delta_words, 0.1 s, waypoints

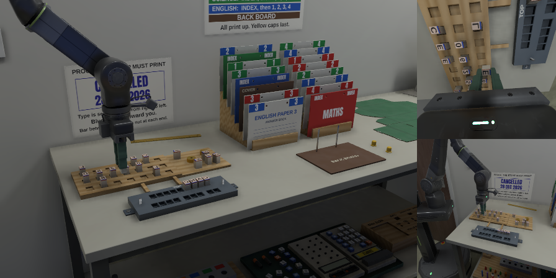R -224 419 925, 0 100 0, 45 0 -89, 19. Base. Camera 1343, 0 36 93, 100 0 0

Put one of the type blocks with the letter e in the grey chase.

R right 24 up 3 near 6 cw 1 close 19 B500500500
